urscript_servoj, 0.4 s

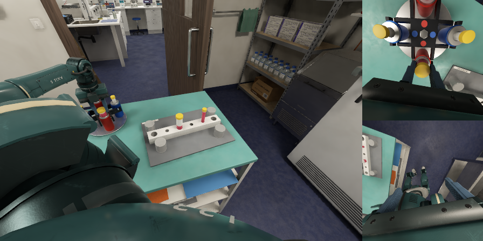R joints 162 34 -115 91 -32 110 -126, 310 -168 555, 0 0 -100, 0 -100 0, 110. L joints 106 111 -108 84 -96 86 -137, 225 676 132, 1 1 -100, 93 -37 0, 33. Torso joints 476. Base. Head 42 43. Camera 91 56 550, 54 49 -68, 67 -74 0
servoj([2.8358, 0.5852, -2.0096, 1.5812, -0.5545, 1.9189, -2.1995]) # right
rq_move(0) # right
servoj([1.8492, 1.9355, -1.8820, 1.4667, -1.6715, 1.4991, -2.3992]) # left
rq_move(178) # left
set_torso([0.476])
set_base([0.000, 0.000, 0.0000])
set_head([0.7343, 0.7504])

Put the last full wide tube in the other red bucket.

servoj([1.8484, 1.9348, -1.8820, 1.4665, -1.6713, 1.4986, -2.3990]) # left
rq_move(147) # left
set_base([0.000, 0.000, -0.0004])
set_head([0.7321, 0.7499])
